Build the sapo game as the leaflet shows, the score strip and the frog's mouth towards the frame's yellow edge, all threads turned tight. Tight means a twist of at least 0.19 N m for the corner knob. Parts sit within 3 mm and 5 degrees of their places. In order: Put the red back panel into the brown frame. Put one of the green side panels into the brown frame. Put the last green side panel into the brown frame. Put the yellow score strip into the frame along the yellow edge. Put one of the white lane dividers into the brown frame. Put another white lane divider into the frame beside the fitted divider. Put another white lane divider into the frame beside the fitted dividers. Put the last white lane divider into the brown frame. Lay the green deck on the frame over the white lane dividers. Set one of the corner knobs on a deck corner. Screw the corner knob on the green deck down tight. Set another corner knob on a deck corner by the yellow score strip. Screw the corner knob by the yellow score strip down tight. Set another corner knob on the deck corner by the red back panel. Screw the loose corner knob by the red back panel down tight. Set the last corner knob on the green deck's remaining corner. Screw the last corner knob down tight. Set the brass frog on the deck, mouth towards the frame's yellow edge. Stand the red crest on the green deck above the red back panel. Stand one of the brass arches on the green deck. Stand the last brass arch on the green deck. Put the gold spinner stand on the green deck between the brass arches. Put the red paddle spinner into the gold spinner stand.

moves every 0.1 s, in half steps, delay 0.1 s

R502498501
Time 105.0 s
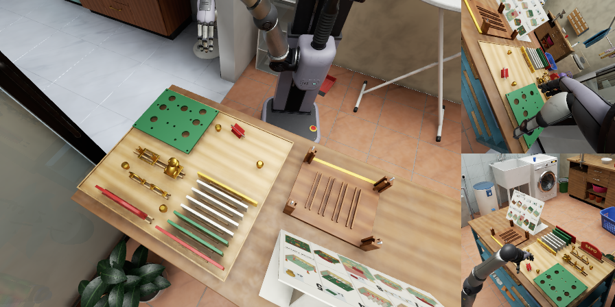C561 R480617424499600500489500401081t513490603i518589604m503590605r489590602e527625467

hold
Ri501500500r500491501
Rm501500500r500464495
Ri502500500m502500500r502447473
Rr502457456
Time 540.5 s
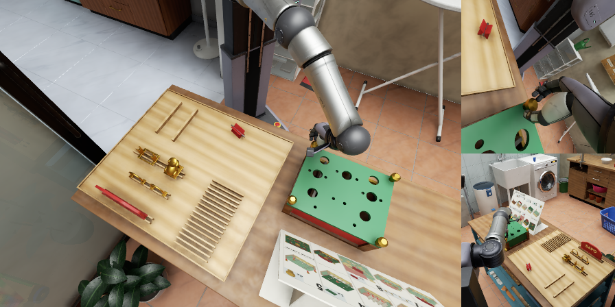C561 R561655346500600500495500600029t513519605i520560605m505560606r491534555e534583382

hold
hold
hold
R501500503
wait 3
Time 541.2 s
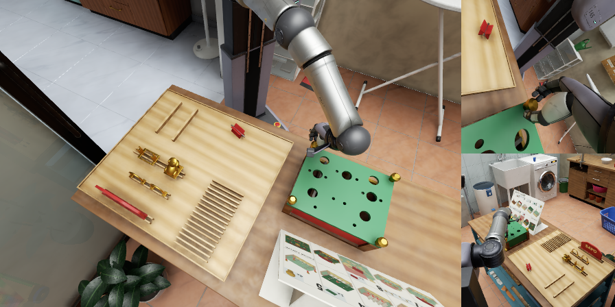C561 R561655346500600500494500600029t513519605i520560605m505560606r491534555e534583382

Rt500502499m500498499
R499498502498504499500t500506499i500495500m500494499
R499498502498508499500t500505500
R499498502500516500500t500499500i500495500m500495500
R500498504500524500500i500495500m500501500
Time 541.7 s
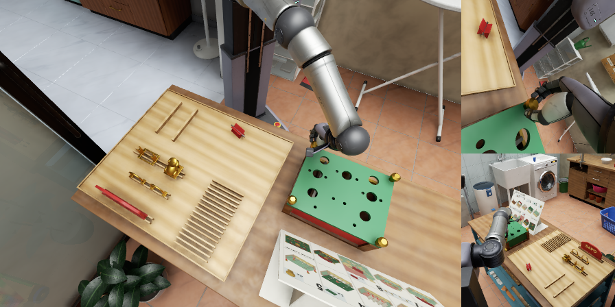C561 R561656345501600500497500600022t512522605i520556605m505555605r491534555e534583382

R501498503499546502500i500495500m500501500
R502498501499568502500t501501500i500499500m500499500
R502498501500600500500t501506499i499498499m500497499r500500499e456434492
R502498501500624500500t501507499m500496499r500500497
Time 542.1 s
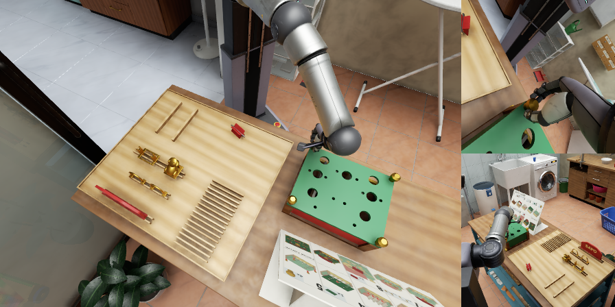C561 R561656346500600500522501598022t513520604i520554606m505555605r491534555e531580381

R502496501500640500500
R501496503502648501500t501506499i499496499
R501496503502650501500t501507499m500497499r500500498e436406516
R499496502502652501500t501508499i499495499m500496499r500500498
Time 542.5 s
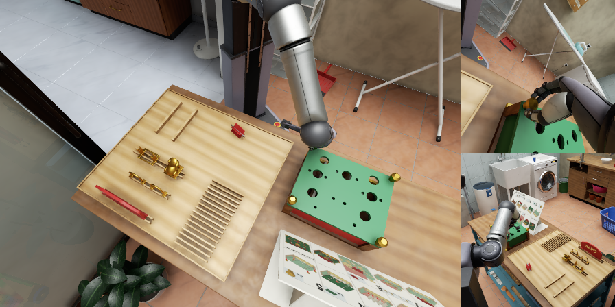C561 R561656345500600500582500558020t512522604i520554605m505554605r491534552e522566381

R499496502500652500500t501510498r500500498
R499498502500650500500t501512497i499495498r500500498
R499500504501642503500r500501498
R497500507503632503500r500501498e363540488
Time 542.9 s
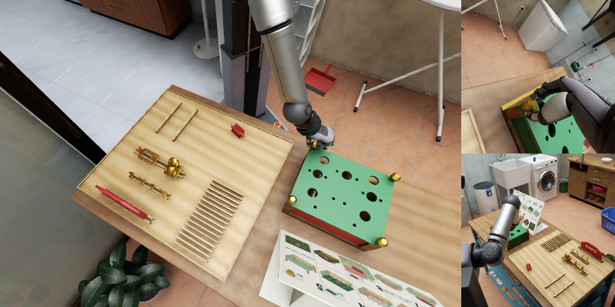C561 R561656345501600499598499480019t512521605i520553605m506552605r491534550e511555383

R498498506503630503500t503512497i500496499r500501498e378566483
R497496503501636503500
R496494499497644501500m499494498r500501499
R498494499496648500500
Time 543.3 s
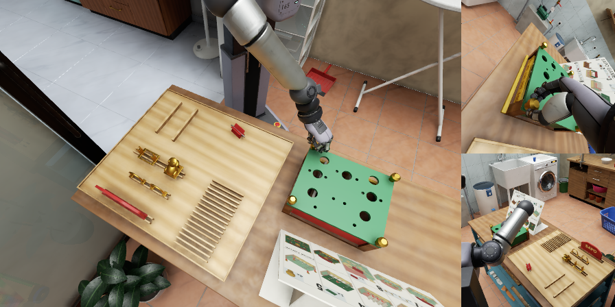C561 R561656345499600502561502421019t511523604i520554605m506555605r491535548e494561381

R497496501496650500500
R497496501497652503500e595524488
R499496502497652503500
R499496504499652504500
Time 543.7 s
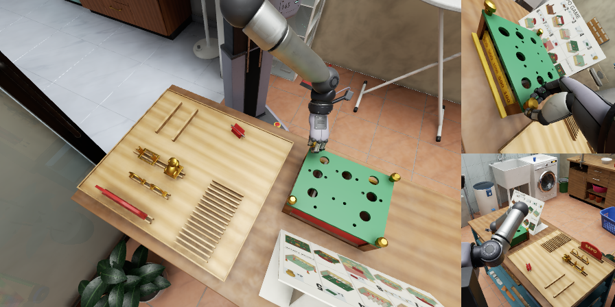C561 R561656345501600501484501401019t513522604i521554605m505553605r491536547e502565379

R499496504499652502500
R500496504499652502500m500497499
R500496504499652502500
R500496504499650502500
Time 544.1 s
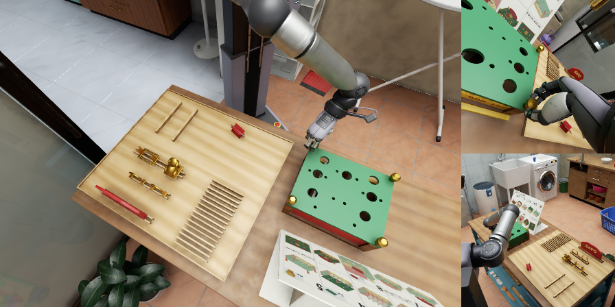C561 R560656345501600500417501444019t513522604i520553605m505552605r491536547e517571378

R501496503499650502500
R501498503499650502500
R501496503500628500500
R501496503500584500500
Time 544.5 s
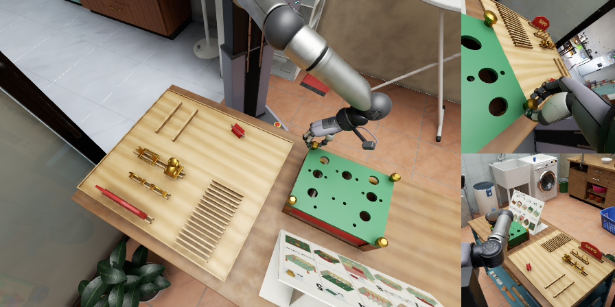C561 R561656345500600500402500521019t512522604i520553605m505553605r491536547e527581380

hold
R499496502500516500500t502509498i499496499m500497499
Rt502507498i499497499m500498499
hold
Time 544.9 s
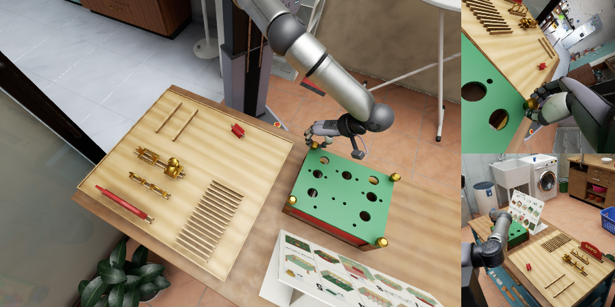C561 R561656346500600500411500546019t512522604i520553605m505553605r491536547e530586380

hold
R499498502500496500500t501504499i500498499m500499499
R499498502500484500500t500500501i501500500m500499500
R499496502500446500500t500499500i500501500m500501500
R499496502498406499500t500498500i500503500m500503500
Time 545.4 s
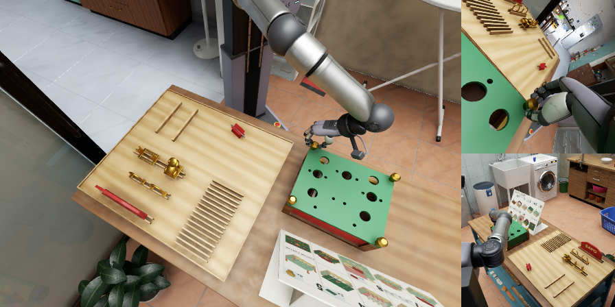C561 R561656345500600500411500545020t512521604i521554605m505553605r491536547e530586380

R499498502498374499500t500496500i500504500m500504500
R501498503500360500500t500496500i500506500m500506500r500499502
R501498503500354500500t500498500r500499504
R500498504500352500500t501500500i499503500r500499504
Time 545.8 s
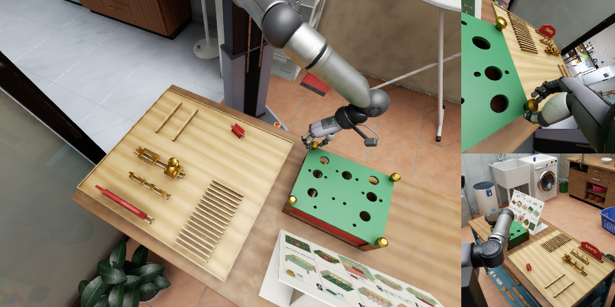C561 R560656345501600500400501490028t512517605i521558605m505558605r491536548e525578379

R500498504500352500500r500499505
R502496505500352500500m501501500r500499504
R504496506500352500500r500499503e404466499
R504496506500350500500
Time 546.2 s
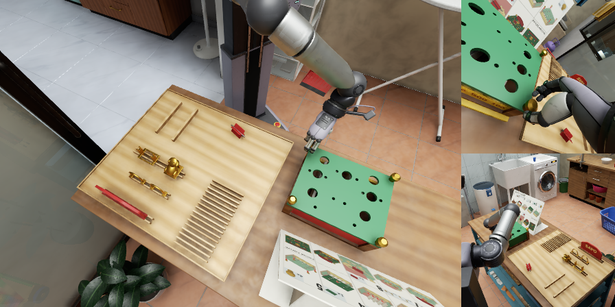C561 R560656345500600500437500422031t513517605i520561605m505561605r491534554e514569378

R503498508501350498500
R502498507501350498500r500500501
R502498507501352498500
R502498507500354500500
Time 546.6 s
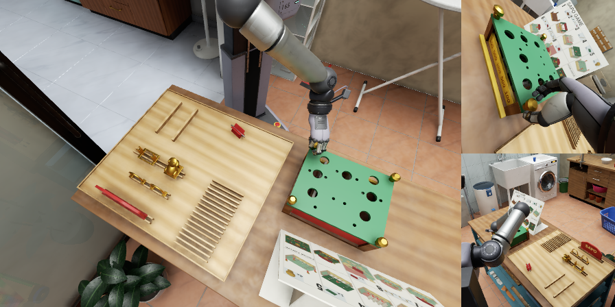C561 R561656345500600501513501401032t513517605i520561605m506561605r491534555e498565379

R502500507501362498500
R502498501499372497500
R501494496498376495500
R503488493496370494500
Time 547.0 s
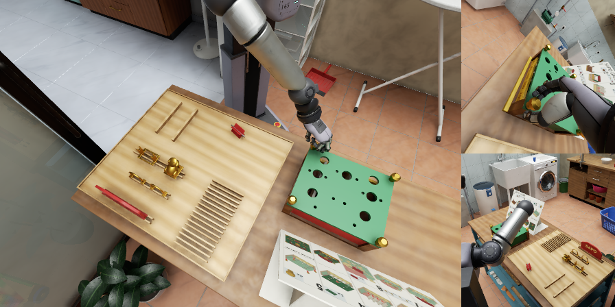C561 R561657347498600502578503437032t513517605i520561605m506561605r491534556e496559382

R501488496497362497500
R499492504500354500500
R495496507502352501500
R495498507503352503500
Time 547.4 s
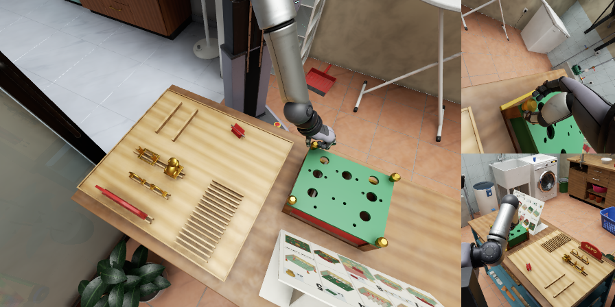C561 R562655345501600498600500504032t513517605i520561605m506561605r491534556e514555383

R495500507501352503500e564590484
R496500505501352503500e568598492
R496498505502352501500
R497498503502352501500
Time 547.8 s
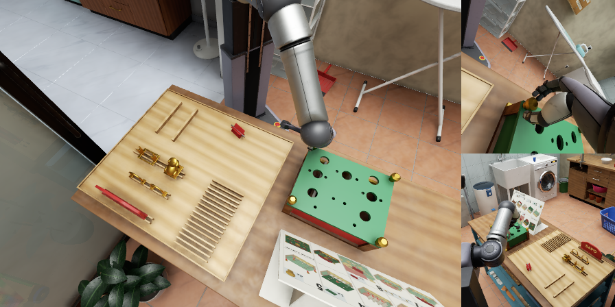C561 R561655345500600499566501575032t513517605i520561605m506561605r491534556e524568381

R497496501502372501500
R501496503502414501500
hold
hold
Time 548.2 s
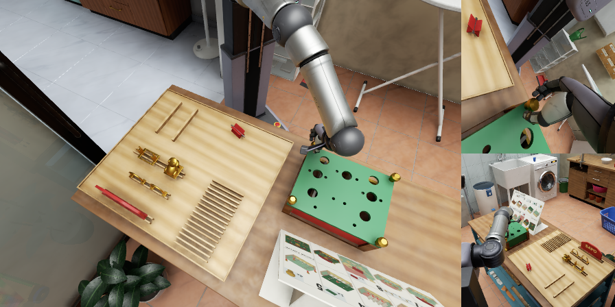C561 R560655345500600500502500600032t513517605i520561605m506561605r491534556e533582382

hold
hold
hold
Rt500505500i500496500m500495500
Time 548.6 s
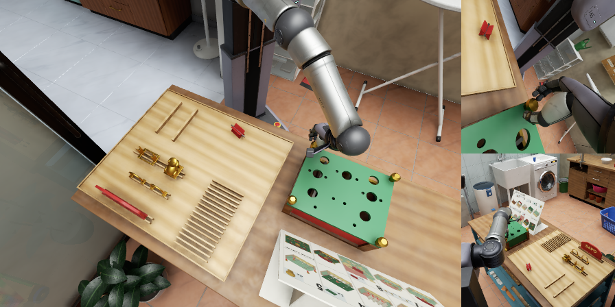C561 R560655345500600500495500600032t513517605i520561605m506561605r491534556e534584382

R499498504
Rt500505500i500496500m500495500
Rt500505500i500496500m500495500
Rt500499500i500496500m500495500
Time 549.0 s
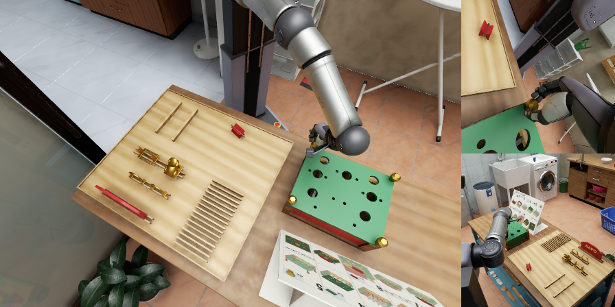C561 R560655345500600500495500600023t513522605i520557605m506557605r491534556e534583382

Rt500499500i500496500m499500500
Ri500495500
Ri500497500m500501499
Rt501512497i499496498m500493497r500500499
Rt502520494i499492497m500489496r500500497
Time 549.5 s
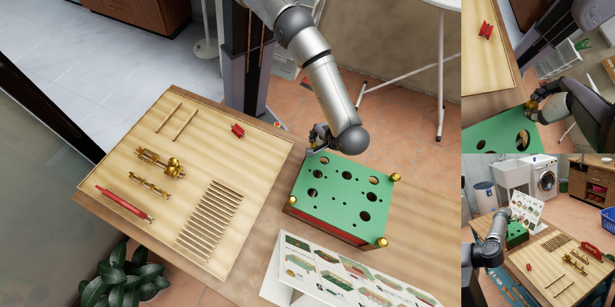C561 R560655345500600500495500600021t513521605i520553606m505556605r491534556e534583382

Rt501517495i499493497m500490497
Rt501519494i499491497m500489496
R501498503498510499500t502521492i498490496m499488495r500500498
R501498503500532500500r500500498
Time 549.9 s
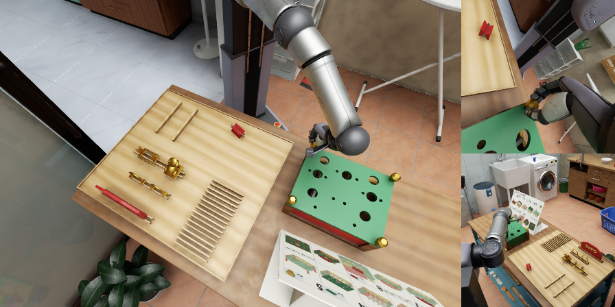C561 R560655345500600500495500600018t513523604i520552605m506555605r491534553e534583382

R501498503500552500500i498490497r500500498
R501498503500566500500r500500498
R501498503500574500500e468450494
R501498503500576500500r500501498
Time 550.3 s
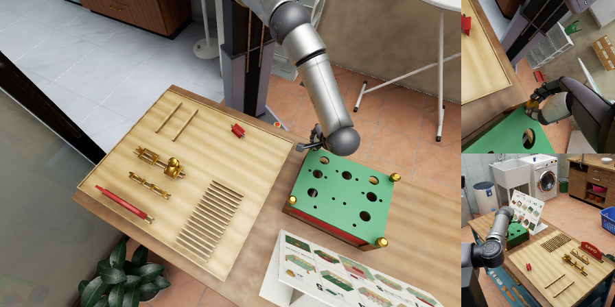C561 R560655345500600500521500598017t513524604i520552605m504555605r491534550e531580381

R501496503499578502500
R501496503499576502500
R501496503500576500500t501521493r500501498
R501498503500576500500t502524491i498489495m500486494
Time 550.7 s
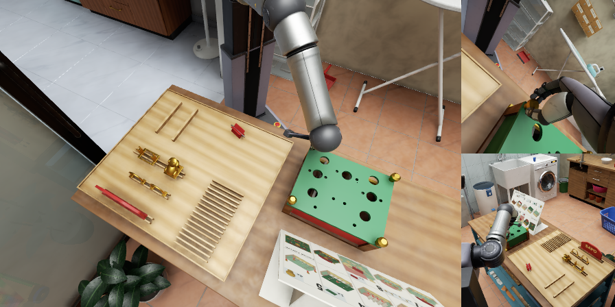C561 R560655346499600500558501581017t512524604i520552605m504555605r491535549e526571381

R504498501500576500500t504527489i498487495m500485493r500501499
R504496501500578500500t506529487i498487494m500483492
R504496500500576500500i498487495
R503496499500578500500t508529487e472454511
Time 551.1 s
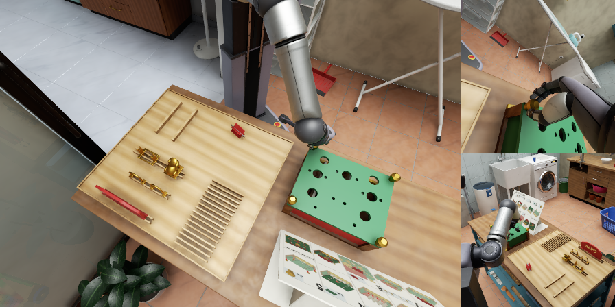C561 R560656346500600500586500551016t508524604i521550604m505555605r491536547e520564381

R503496499499566502500t510529487i497489496
R503496499499546502500
hold
Rt512529487m499481491
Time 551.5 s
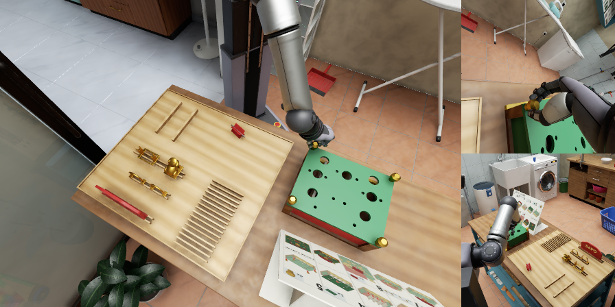C561 R560655346499600500598500521015t507525603i521549604m505556605r491536547e516557383

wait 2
Rt514529487
R501496498498498499500t508517495i498494498m498489496
R501496498498494499500t501502500i500499500m500499500
R501498498498476499500t499499500i500501500m500501500
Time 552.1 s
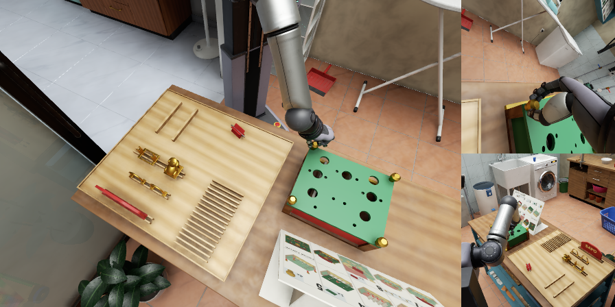C561 R560655346500600501598500519016t508525603i521550604m507556605r491536547e516557383

R503498497498444499500t499498500i500502500m501502500
R503498497498412499500t500497499i500503499m500503499
R501498498500392500500t501494500i500507500m500505500r500499502
R500500500500384500500t503494500i499508500m499503500r500499504
